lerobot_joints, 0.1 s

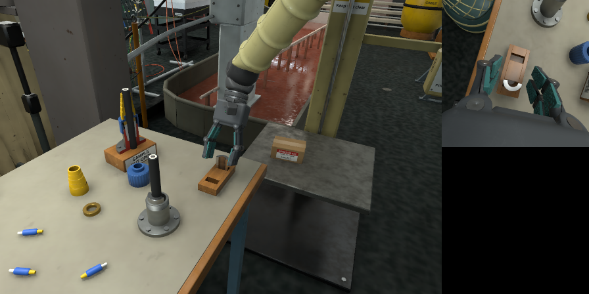R joints 116 25 -4 70 15 -65 37, 810 -450 72, -17 46 -87, 94 35 0, 60. Torso joints 675. Camera 346 19 513, 60 -60 -53, -69 -72 4
{"j1.pos": 115.9, "j2.pos": 25.1, "j3.pos": -4.0, "j4.pos": 70.0, "j5.pos": 15.4, "j6.pos": -65.4, "j7.pos": 36.9, "grip.pos": 54, "t1.pos": 674.9}

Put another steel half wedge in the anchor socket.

{"j1.pos": 115.8, "j2.pos": 25.1, "j3.pos": -4.0, "j4.pos": 69.9, "j5.pos": 15.4, "j6.pos": -65.5, "j7.pos": 37.0, "grip.pos": 18, "t1.pos": 674.9}
